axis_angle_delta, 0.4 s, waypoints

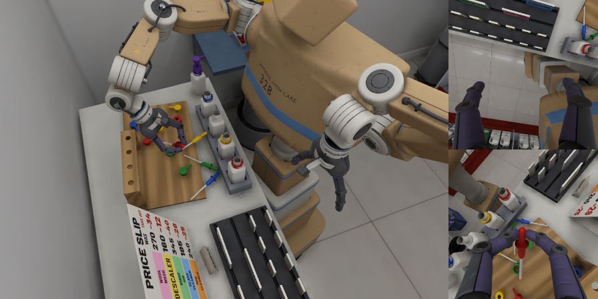R 397 -91 1080, -41 42 -81, 89 39 -24, 6, tips 0 -13 145, 0 9 146. L 220 270 1205, 0 0 -100, 0 -100 0, 126, tips 0 75 146, 0 -74 147. Base. Camera 608 443 1876, -32 -46 -83, -82 57 0

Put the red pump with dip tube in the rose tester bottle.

right position: -7.3 4.8 7.4; rotation: 0.87 0.39 0.29 33.6; gripper: 0.0; thumb: 0.0 1.4 -0.6; index: 0.0 -2.0 -1.1
left position: 0.0 0.0 0.0; rotation: 0.71 -0.70 -0.06 0.1
base: 0.0 0.0 0.0
